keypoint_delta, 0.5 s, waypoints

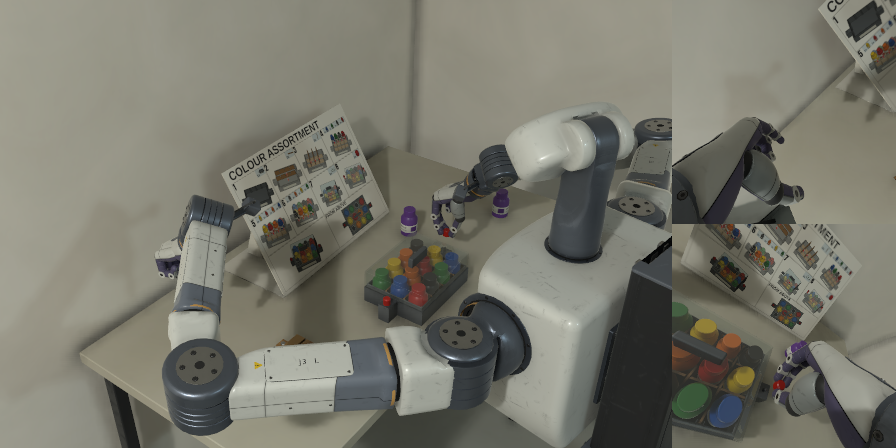R 230 960 1432, -1 100 0, -71 -1 71, 7, tips 15 34 124, 24 56 125, 6 56 125, -10 43 56, -22 41 51. L -278 861 1119, 0 100 0, 68 0 -73, 47, tips 15 -4 125, 15 -90 126, 6 -43 74, -10 -40 66, -21 -39 60. Base. Camera 1833, -1 55 84, 100 2 0

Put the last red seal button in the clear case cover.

R498529496494501505505501494t501508498i499495498m499496498r500500500l501498502 L499500500505500496499500503t500500500i500500500m500500500r500500500l500500500 B500501500
